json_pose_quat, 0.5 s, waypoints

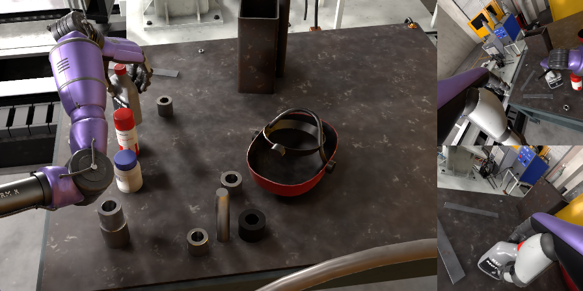R 951 -149 166, 0 0 -100, 98 -18 0, 51, tips 27 40 218, 37 117 220, 7 118 220, -22 113 213, -48 114 191. L 657 121 562, 0 0 -100, -100 0 0, 168, tips 26 19 216, 37 -182 218, 7 -183 219, -22 -184 213, -49 -181 180. Camera 4 -1315 1292, 56 45 -69, 61 -79 -2
{"right": {"position": [0.951, -0.149, 0.166], "rotation": [0.001, -0.767, -0.641, 0.000], "gripper": 0.051, "thumb": [0.027, 0.040, 0.218], "index": [0.037, 0.117, 0.220], "middle": [0.007, 0.118, 0.220], "ring": [-0.022, 0.113, 0.213], "little": [-0.048, 0.114, 0.191]}, "left": {"position": [0.657, 0.121, 0.562], "rotation": [0.002, -0.707, 0.707, 0.000], "gripper": 0.168, "thumb": [0.026, 0.019, 0.216], "index": [0.037, -0.182, 0.218], "middle": [0.007, -0.183, 0.219], "ring": [-0.022, -0.184, 0.213], "little": [-0.049, -0.181, 0.180]}}

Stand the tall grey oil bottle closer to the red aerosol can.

{"right": {"position": [0.950, -0.148, 0.155], "gripper": 0.037, "thumb": [0.028, 0.064, 0.212], "index": [0.037, 0.103, 0.216], "middle": [0.007, 0.109, 0.216], "ring": [-0.022, 0.111, 0.212]}, "left": {"position": [0.657, 0.121, 0.563], "thumb": [0.026, 0.018, 0.216]}}
